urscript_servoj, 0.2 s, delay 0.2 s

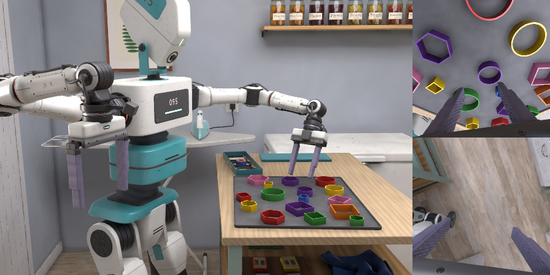R joints 36 108 -23 104 108 -100 7, 308 -523 1096, 0 0 -100, 0 -100 0, 128. L joints 86 63 -92 77 -64 82 -86, 488 338 942, -6 -45 -89, 99 -12 -1, 69. Torso joints 392. Base. Camera 975 -1213 1418, -49 85 -21, 87 50 -1
servoj([0.6309, 1.8852, -0.4072, 1.8217, 1.8801, -1.7399, 0.1193]) # right
rq_move(0) # right
servoj([1.4934, 1.0957, -1.5977, 1.3405, -1.1090, 1.4311, -1.5048]) # left
rq_move(117) # left
set_torso([0.392])
set_base([0.000, 0.000, 0.0000])

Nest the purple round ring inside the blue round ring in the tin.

servoj([0.6306, 1.8845, -0.4076, 1.8197, 1.8802, -1.7399, 0.1177]) # right
servoj([1.4576, 1.0036, -1.5970, 1.2495, -1.1194, 1.3983, -1.5216]) # left
set_base([0.000, 0.000, -0.0001])
